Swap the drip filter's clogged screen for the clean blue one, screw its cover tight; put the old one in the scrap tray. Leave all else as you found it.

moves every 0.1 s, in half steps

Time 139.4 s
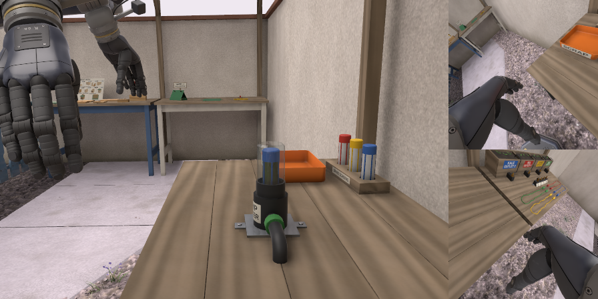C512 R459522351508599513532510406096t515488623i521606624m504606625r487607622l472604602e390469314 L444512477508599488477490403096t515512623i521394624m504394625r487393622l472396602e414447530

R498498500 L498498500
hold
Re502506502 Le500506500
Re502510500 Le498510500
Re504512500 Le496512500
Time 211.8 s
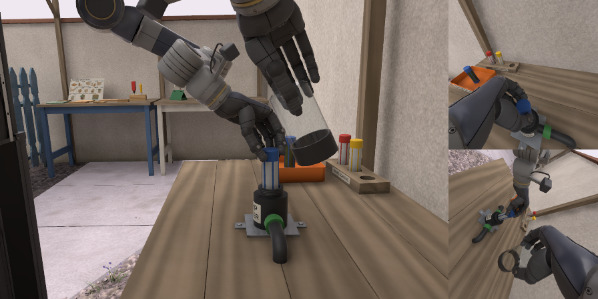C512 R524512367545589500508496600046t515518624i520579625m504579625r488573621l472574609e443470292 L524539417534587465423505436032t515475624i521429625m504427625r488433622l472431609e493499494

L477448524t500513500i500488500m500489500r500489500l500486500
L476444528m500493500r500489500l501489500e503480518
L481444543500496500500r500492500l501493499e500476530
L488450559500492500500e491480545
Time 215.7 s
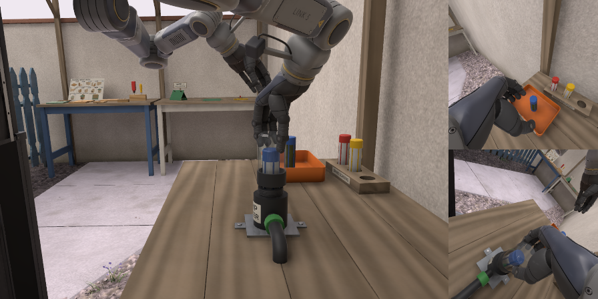C512 R525535417500600500458500591046t515518624i521579626m504579625r488573621l472574609e496477331 L530513497544587479457500410056t515488624i521418625m504418625r488417622l473415609e446485541

R496512498500512500500
R496512496500518500500
R498510496500524500500
R496508496498532500500
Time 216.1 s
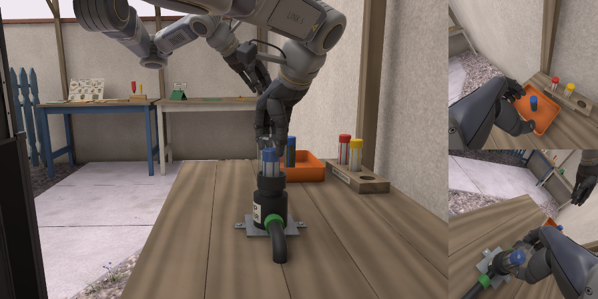C512 R525537417500600500471500596046t513518624i521579626m504580625r488573621l472574609e494478329 L530513497544587479457500410056t515488624i521418625m504418625r488417622l473415609e446485541

R496506496498538500500 L498500498
R498498498502540500500
R500498500502540500500
R500502500500540500500
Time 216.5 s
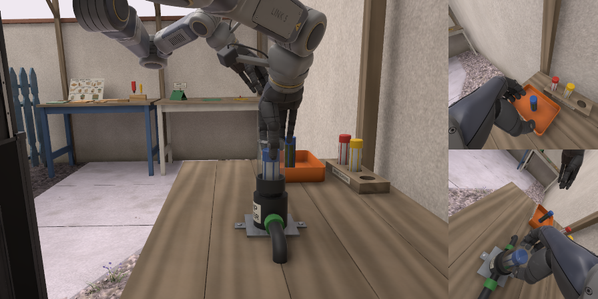C512 R524538416499600500499500600046t515518624i521579626m504579625r488573621l472574609e491476323 L530513497544587479457500410056t515488624i521418625m504418625r488417622l473415609e446485541

R500504500500538498500
R502506500500538498500
R502504500498548500500
R502504500498564500500
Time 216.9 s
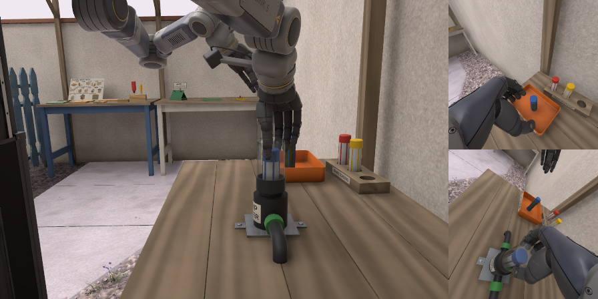C512 R524538417499600500530501595046t516518625i521578626m504579625r488573621l472574609e490471321 L530513497544587479457500410056t515488624i521418625m504418625r488417622l473415609e446485541

R500506500498576500500
R500506500498588500500
R500504498500594500500
R502504498500596498500
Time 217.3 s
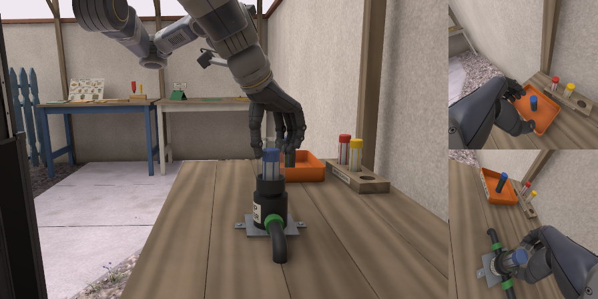C512 R524538417499600500580501560046t515517624i521578626m504579625r488573621l472574609e492471324 L530513497544587479457500410056t515488624i521418625m504418625r488417622l473415609e446485541

R502506498498596498500
R502504498498596498500
R502504498498596500500
R502504496496594500500
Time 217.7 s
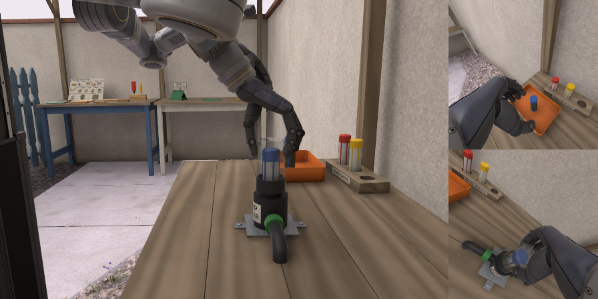C512 R524539417500600501600500493046t515517624i521578626m504579625r488573621l472574609e498483339 L530513497544587479457500410056t515488624i521418625m504418625r488417622l473415609e446485541

R500504496496594500500
R500504496498596500500
R498504494498596502500
R498506494496594502500
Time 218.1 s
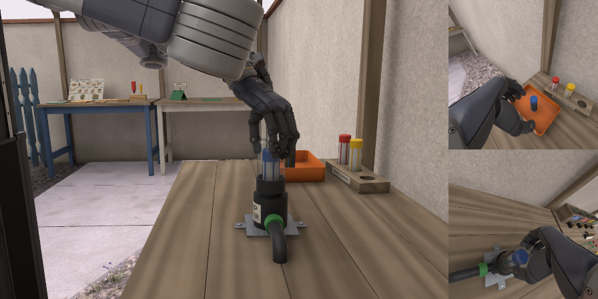C512 R525539417500600501572501430046t514517624i521578626m504579625r488573621l472574609e500492358 L530513497544587479457500410056t515488624i521418625m504418625r488417622l473415609e446485541

R496504494496590502500
R496502494498586500500
R496502496498564502500
R496502496498530502500
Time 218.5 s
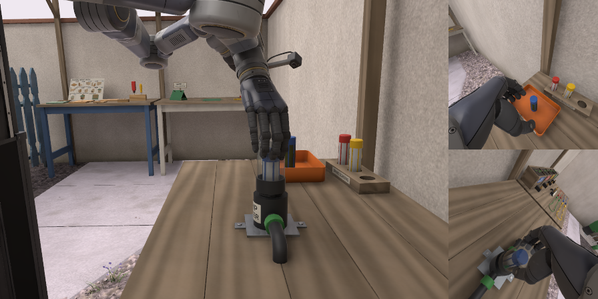C512 R525539417500600500521500402046t515517624i521578626m504579625r488573621l472574609e504478370 L530513497544587479457500410056t515488624i521418625m504418625r488417622l473415609e446485541

R494502496500508502500
hold
hold
R498498498500500500500
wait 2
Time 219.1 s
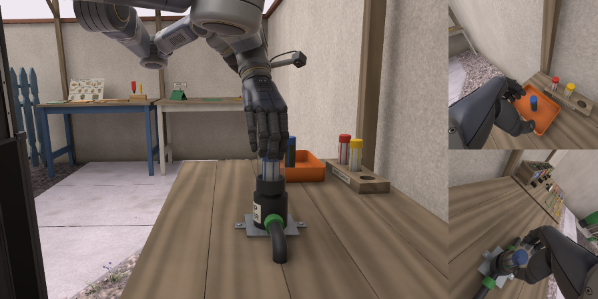C512 R525539417501600501517500401046t514517624i521578626m504579625r488573621l472574609e504478370 L530513497544587479457500410056t515488624i521418625m504418625r488417622l473415609e446485541

hold
R496502496t502518497i500489499m501494499
R494502496498498502500t500503500i500498500m500499500e502488504
R494502496t500499500i500501500m500501500r500501500l500501500e502484502
R496502496500494502500t499498500i499503500m500503500r500503500l500503500e502484500
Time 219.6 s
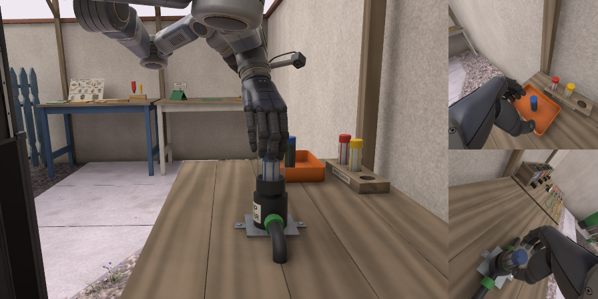C512 R525539417500600500518500402048t515516625i521579626m504579625r488573621l472574609e504476371 L530513497544587479457500410056t515488624i521418625m504418625r488417622l473415609e446485541

R496502496500476502500t499497500i499503500m500504500r500505500l500505500e504468496
R496500496500454502500t499493500i500505500m500506500r500509500l500509500e507446489
R496498498500430500500i500503499m500502500l500508500
R498498498500412500500t500497499i501501499m500499500r500505500e503456456
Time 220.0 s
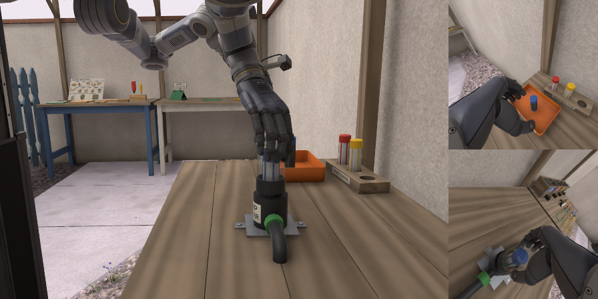C512 R524539417499600499549500413060t514509625i521584626m504585625r487582621l472584610e505468367 L530513497544587479457500410056t515488624i521418625m504418625r488417622l473415609e447487541

R500496498502400500500t501500500
R498500496502392502500t501501500i500499500m500499500
R496500496500390502500
R498498498502390500500t500501500e478468405
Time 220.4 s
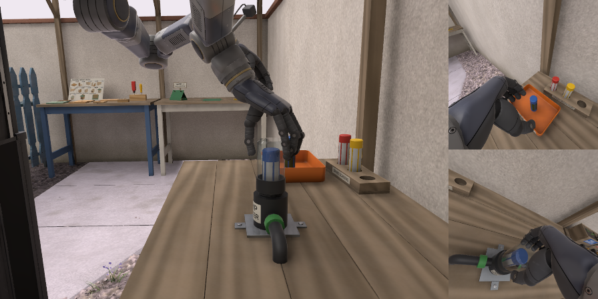C512 R524539417499600499596501473059t515509624i521583625m504583625r487584621l472586610e504460351 L530513497544587479457500410056t515488624i521418625m504418625r488417622l473415609e446485541

R498498498502390500500
R498496498502392500500e464462412
R498498498502402500500
R498498498502412502500e474446468
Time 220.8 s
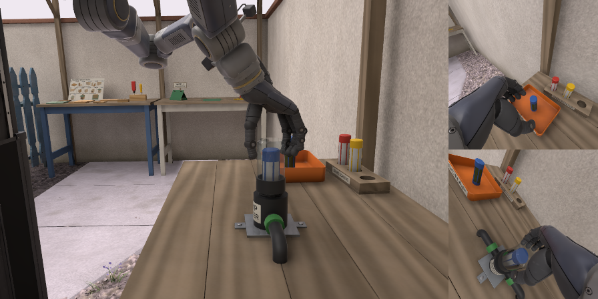C512 R524539417499600499590502543058t515510624i521583625m504583625r487584621l472586610e497452334 L530513497544587479457500410056t515488624i521418625m504418625r488417622l473415609e446485541

R500498498502424502500
R504496500504446500500
R504496502504462500500e497464518
R502496500502468500500e498494500
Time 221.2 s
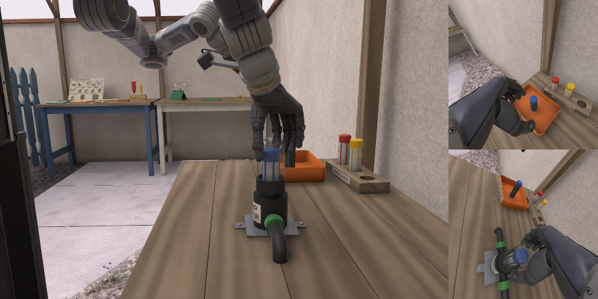C512 R524539417498600499556502583058t515510624i521583625m504583625r487584621l472586610e495440335 L530513497544587479457500410056t515488624i521418625m504418625r488417622l473415609e446485541

R502498498500468498500
R498500498500466500500e497576452
R498498498502464500500e493594448
R498498498502454500500e489616455
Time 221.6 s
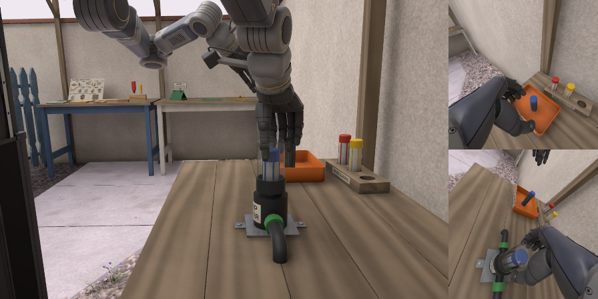C512 R525539417499600499534501594058t515510624i521583625m504583625r487584621l472586610e493453327 L530513497544587479457500410056t515488624i521418625m504418625r488417622l473415609e446485541

R498498500500438500500e490634475
R496498500500428500500e496628504
R498500498500414500500
R498502498500398500500
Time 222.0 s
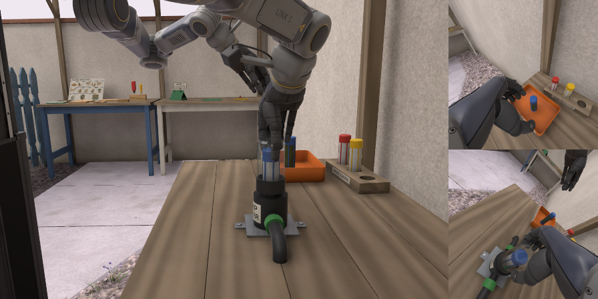C512 R525539417499600499482500598058t515510624i521583625m504583625r487584621l472586610e493477327 L530513497544587479457500410056t515488624i521418625m504418625r488417622l473415609e446485541

R496500500502390500500
R496498500502388500500e543496603
R498498498500396498500e539480606
R498498498500412498500e532470598
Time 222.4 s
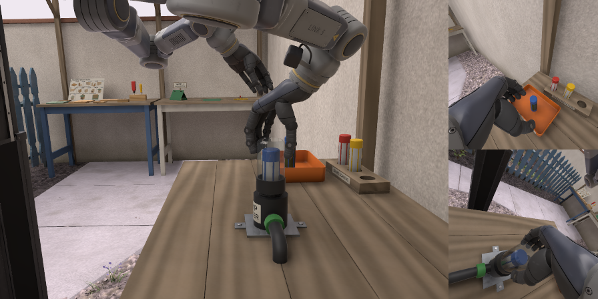C512 R524539417499600500417499555058t515510624i521583625m504583625r487584621l472586610e502478347 L530513497544587479457500410056t515488624i521418625m504418625r488417622l473415609e446485541

R498498498498442500500
R498496498498476500500
hold
R498500494500500498500
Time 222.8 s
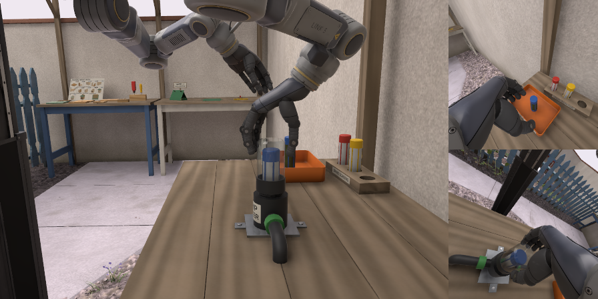C512 R524538417498600499405499532058t515510624i521583625m504583625r487584621l472586610e504476355 L530513497544587479457500410056t515488624i521418625m504418625r488417622l473415609e446485541

hold
Rt500502500i500498500m500498500r500498500
Rt500510500i500490500m500490500r500490500l500491500
R498500500500502500500t500505500i500497500m500499500r500494500l500494500
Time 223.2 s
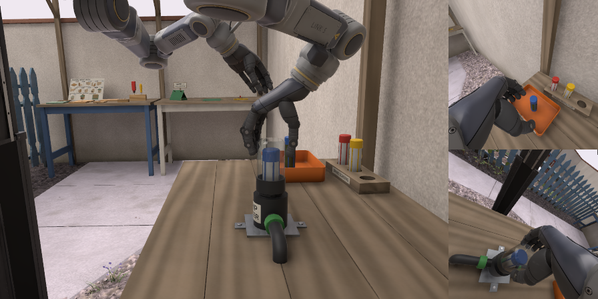C512 R524539417499600499405499532052t515513625i521580625m504580625r487580621l472583610e504475355 L530513497544587479457500410056t515488624i521418625m504418625r488417622l473415609e446485541

Rt501516498i500492499m500497499r500495500l500494499
R498498498500502500500t502528494i500486498m500495498
Rt502533491i500482497m500492498l500499500
R496498498500502500500
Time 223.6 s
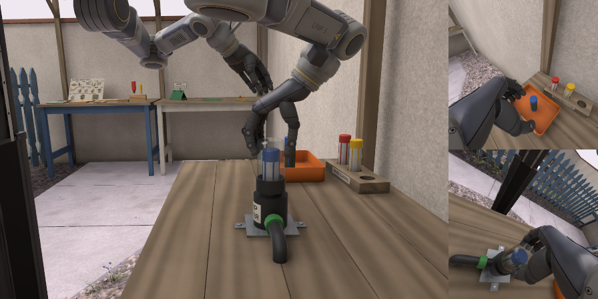C512 R525539417499600499406499533046t515517624i521579625m504578625r488575621l472577609e504476355 L530513497544587479457500410056t515488624i521418625m504418625r488417622l473415609e446485541

R494498498500516500500t503533491i499478496m500490499r500497500l500497500
R494500498500538500500
R494500498500562498500m501490498e484508435
R496502498500584498500
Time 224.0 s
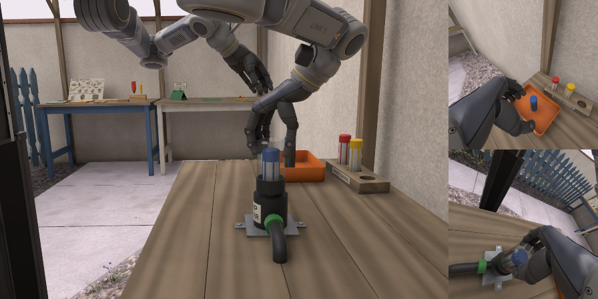C512 R525539417499600499418500557046t514517624i522578625m504577625r488573621l472574609e502477347 L530513497544587479457500410056t515488624i521418625m504418625r488417622l473415609e446485541

R496502498500600498500t504532491i499481496m501492498e464504402
R496504498500608498500t504531492
R496504498500602500500t504530492i499482496m500492498e461488420
R498502500500592500500i499482497e474456444
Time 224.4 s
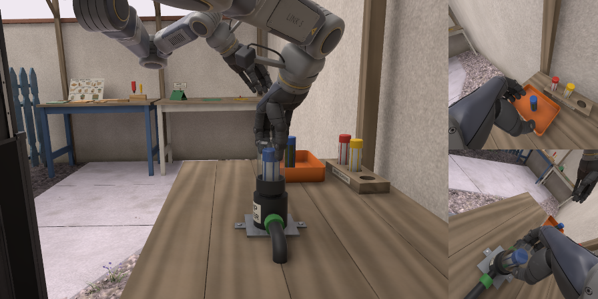C512 R525539417499600499479501598046t514517624i522578625m504577625r488572621l472574609e494476328 L530513497544587479457500410056t515488624i521418625m504418625r488417622l473415609e446485541

R498502500500584500500t505529493
R498502500500568498500e495432484
R496502500500554498500
R496502500500548500500
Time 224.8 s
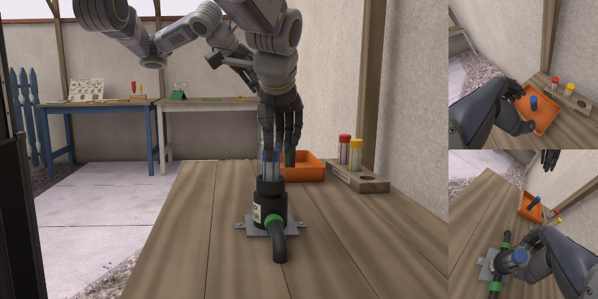C512 R525539417499600499526501597046t515517625i522578625m504577625r488572621l472574609e492462323 L530513497544587479457500410056t515488624i521418625m504418625r488417622l473415609e446485541

R496502500500546500500e512424533
R496504498498546500500
R496504500498548500500
R496504500498552500500
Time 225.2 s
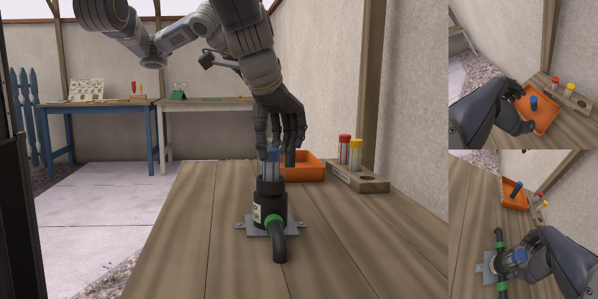C512 R524539417499600499561501579046t515516625i522578625m504577625r488572621l472574609e494451328 L530513497544587479457500410056t515488624i521418625m504418625r488417622l473415609e446485541

R496502500500554500500e511536507
R496502500500556500500
R498504500498576500500e524548536
R498504500498598500500e532552564
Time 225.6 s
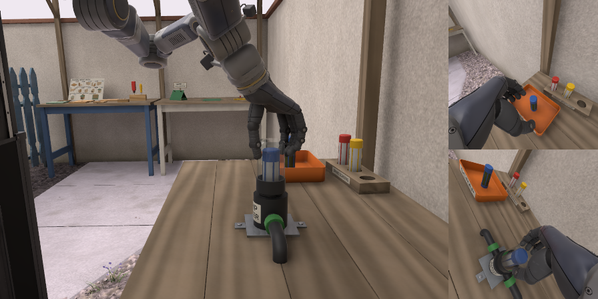C512 R524539417499600500590501544046t515517625i522578625m504577625r488572621l472574609e497459331 L530513497544587479457500410056t515488624i521418625m504418625r488417622l473415609e446485541

R498502500498610498500e538546590
R498502500498614500500
R498502500498614500500e527540602
R498502500498612500500
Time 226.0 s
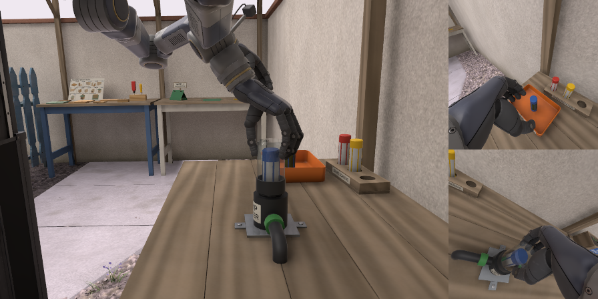C512 R524539417499600500593501464046t515517624i522578625m504577625r488572621l472574609e504469351 L530513497544587479457500410056t515488624i521418625m504418625r488417622l473415609e446486541

R498502498498612500500e510518594
R498502498498610500500e506478594
R498500498498600500500e503454582
R498500498498584500500e500456562
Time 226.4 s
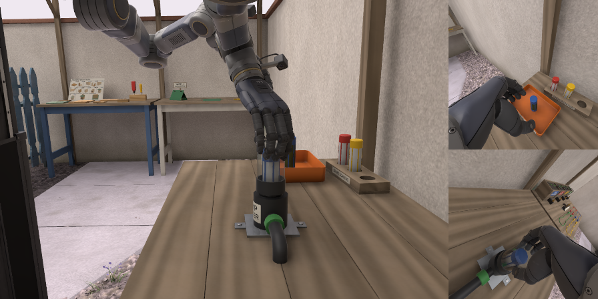C512 R524539417499600500547500412046t515517624i522578625m504577625r488572621l472574609e505466369 L530513497544587479457500410056t515488624i521418625m504418625r488417622l473415609e446485541

R498498498500552500500e496474538
R498498498500520500500t504530492i498481496
hold
hold
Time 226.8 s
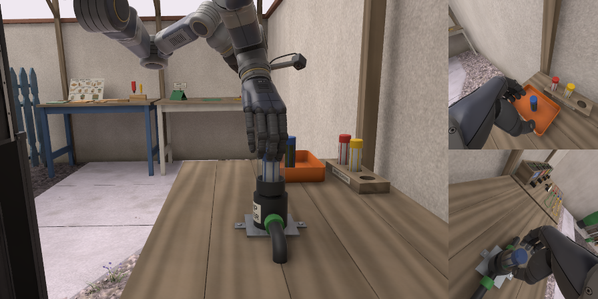C512 R524539417499600499517500401046t516517624i521579625m504577625r488572621l472574609e505463374 L530513497544587479457500410056t515488624i521418625m504418625r488417622l473415609e446486541

hold
Re500516496 Le500500500
Re499536490
Re499544490
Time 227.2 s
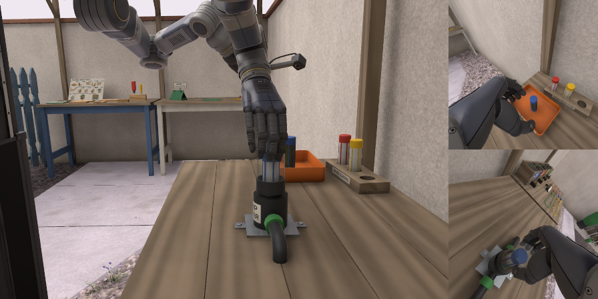C512 R524539417499600499517500402046t516517624i521579625m504577625r488572621l472574609e505467373 L530513497544587479457500410056t515488624i521418625m504418625r488417622l473415609e446485541

Re497546490
Rt501516497i500490499m500496499
Rt499500500i500500501m500500501
R500498496500498498500t500499500i500502500m500502500r500502500l500502500
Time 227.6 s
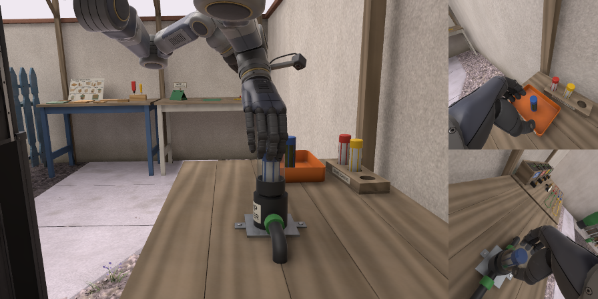C512 R524539417499600499517500401047t516517624i521579625m504578625r488572621l472574609e505473371 L530513497544587479457500410056t515488624i521418625m504418625r488417622l473415609e446485541

Rt500498500i500502500m500503500r500503500l500503500
R498500498500486500500t500497500i500503500m500504500r500505500l500505500
R498500498502466502500t500493500i500505500m500505500r500509500l500509500
R498498498502442500500t500495500i500502500m500502500r500508500l501506500
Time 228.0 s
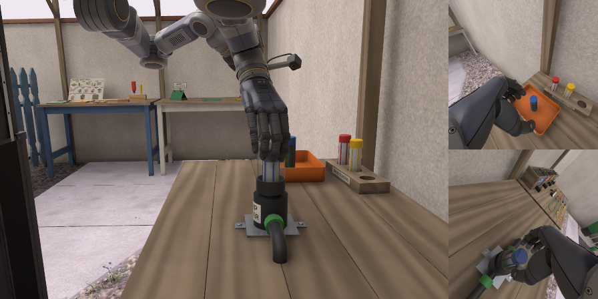C512 R524539417499600500530500404057t516511625i521584626m504582625r487578621l472581609e505472370 L530513497544587479457500410056t515488624i521418625m504418625r488417622l473415609e446485541

R498498496502420500500t499498500i500499500l501504500e503468460
R498498496500404500500l500503500
R498498498500396500500t499501500e497460430
R496500498502392500500t500501500l500501500e491454418
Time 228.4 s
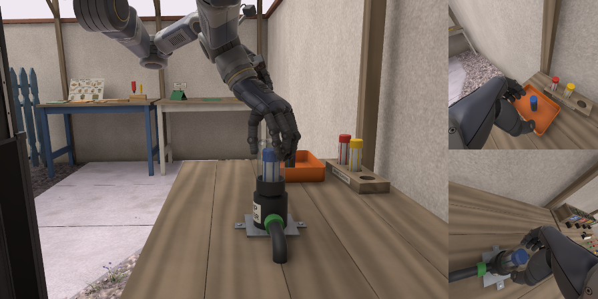C512 R525539417499600499577500437059t515509625i521583626m504583625r487583621l472586609e505464358 L530513497544587479457500410056t515488624i521418625m504418625r488417622l473415609e446485541

R498500498502390502500
R498500498500390502500e474464406
R498498498502390500500e466460408
R498498498502396500500
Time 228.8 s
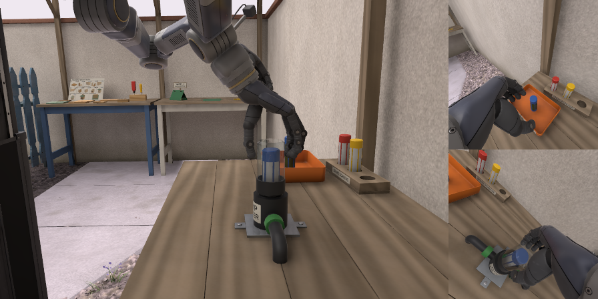C512 R524540417499600499597502525058t515510625i521583626m504583625r487583621l473586609e500455339 L530513497544587479457500410056t515488624i521418625m504418625r488417622l473415609e446486541

R498498498502408500500e471454450
R498500498502416502500
R502496500502436502500
R502496500504456500500e494444524
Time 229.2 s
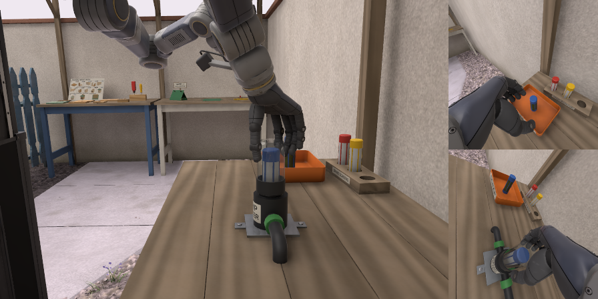C512 R524540416499600498564502576058t515510625i521583626m504583625r487583621l473586609e495444333 L530513497544587479457500410056t515488624i521418625m504418625r488417622l473415609e446485541

R502498500502468500500e497464522
R504496500502470500500
R500498500502468500500
R498500498502468500500e497580448
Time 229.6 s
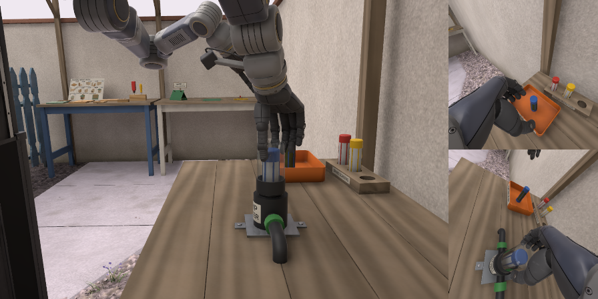C512 R525539417499600499547501588058t515510625i521583626m504583625r487583621l473586609e494443332 L530513497544587479457500410056t515488624i521418625m504418625r488417622l473415609e446486541

R496500496500468500500e493592448
R498498498500454500500e491616458
R498498500500436500500e490638477
R498498500502426500500e494628502
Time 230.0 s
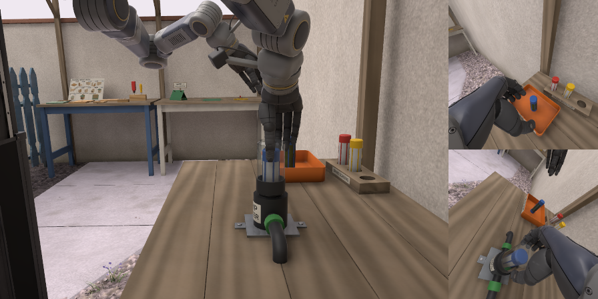C512 R525539417499600499518501598058t515510625i521583626m504583625r487583621l473586609e492467324 L530513497544587479457500410056t515488624i521418625m504418625r488417622l473415609e446485541

R498502498500414500500
R498502498500398498500
R496500498500388500500
R496498498500388500500e545494607
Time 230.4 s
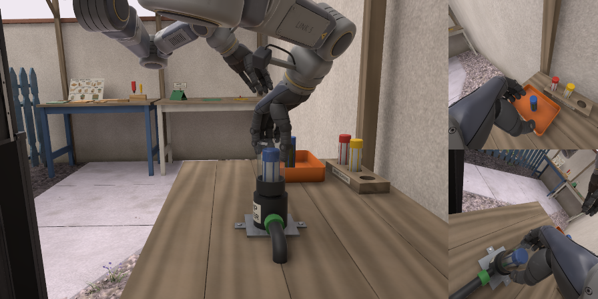C512 R525539417499600500442500582058t515510625i521583626m504583625r487583621l473586609e498480337 L530513497544587479457500410056t515488624i521418625m504418625r488417622l473415609e446485541

R496498500500398500500e537478604
R498498500500414500500e526472592
R498498498500446500500
hold
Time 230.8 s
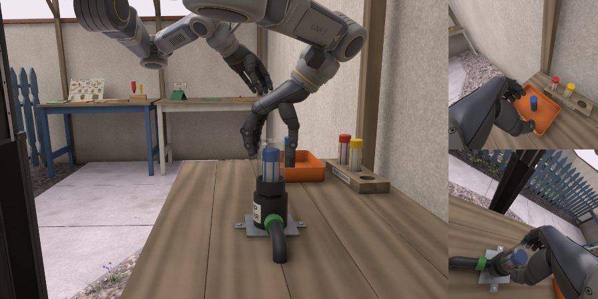C512 R524539417498600500406498534058t515510625i521583626m504583625r487583621l473586609e504476355 L530513497544587479457500410056t515488624i521418625m504418625r488417622l473415609e446485541

R498498494500496498500
hold
hold
Rt500502500i500498500m500497500r500497500l500497500
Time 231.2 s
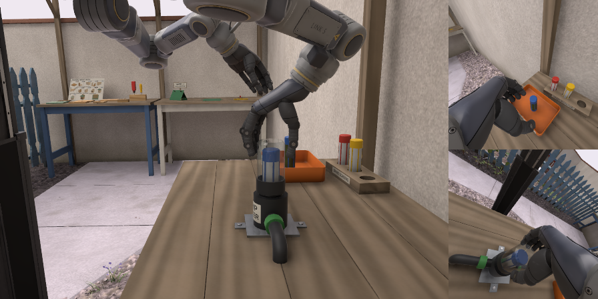C512 R524539417499600500405499532058t515510625i521583626m504583625r487583621l473586609e504476355 L530513497544587479457500410056t515488624i521418625m504418625r488417622l473415609e446485541

R498500500500502500500t500511500i500490500m500489500r500489500l500489500
Rt500504500i500498500m500499500r500495500l500494500
R498500498500502500500t501515498i500494499m500497499r500496500l500496500
Rt502527494i500488497m501495498
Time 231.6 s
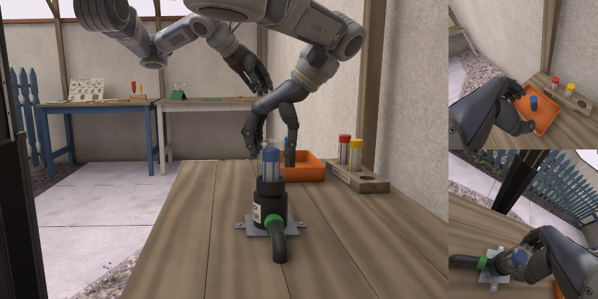C512 R525539417499600500406499533049t515515625i521579626m504578625r487576621l473578609e504476355 L530513497544587479457500410056t515488624i521418625m504418625r488417622l473415609e446485541

R496500498500506500500t503534491i500483497m501492498
R496498498500524500500t503532491
R494498498500544500500t503533491i499479496m500489498r500497500l500496500e491504456
R494498498500568500500
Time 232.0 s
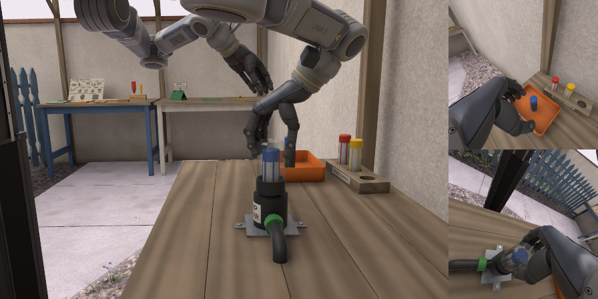C512 R525539417499600499410499544046t515517624i522579625m504578625r487575621l472577609e503476350 L530513497544587479457500410056t515488624i521418625m504418625r488417622l473415609e446485541

R494500498500588498500e472508412
R496500498500602498500t504533491i499480496r500499500
R496500498500608500500e460492410
R496500498500600500500t504531492i499482497m500491498
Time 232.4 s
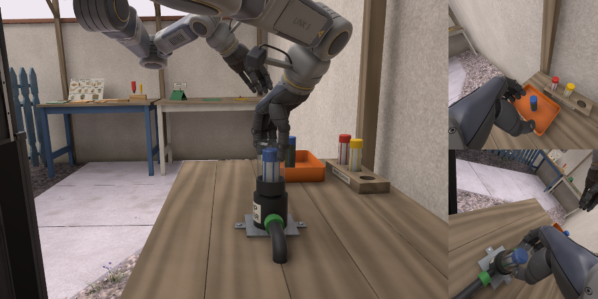C512 R525539417499600499467501594046t514517624i521578625m504577625r488572621l472573609e495476330 L530513497544587479457500410056t515488624i521418625m504418625r488417622l473415609e446485541

R496500500500590500500t504530492e479450453
R496500500500578500500t504529493i499483497
R496500500500562498500e500430494
R496500500500550498500t504528493
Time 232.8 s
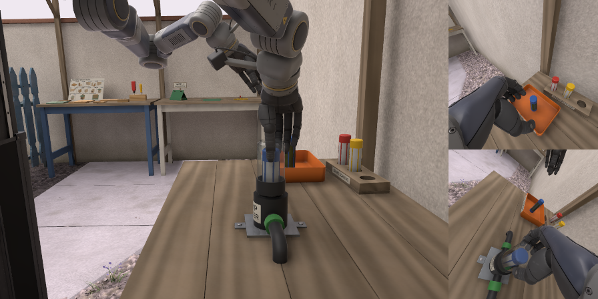C512 R525539417499600500519501598046t514517624i521578625m503577625r488572621l472573609e492464323 L530513497544587479457500410056t515488624i521418625m504418625r488417622l473415609e446485541

R498500500500544500500e509428521
R498500500500544500500e512424537
R496500500498544500500
R496500500498546502500
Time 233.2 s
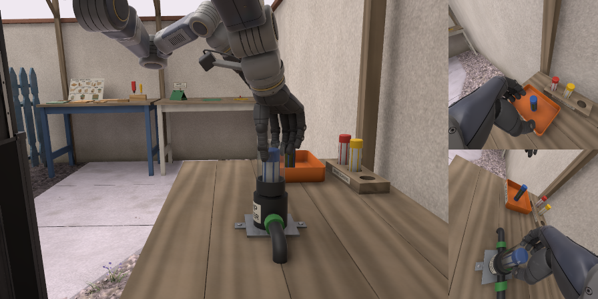C512 R525539417500600499554501584046t515517624i521578625m503577625r488572621l472573609e494449328 L530513497544587479457500410056t515488624i521418625m504418625r488417622l473415609e446486541

R496500500500550502500e506520504
R496500500500552500500
R496500500500554500500
R498500500498574500500e522546529
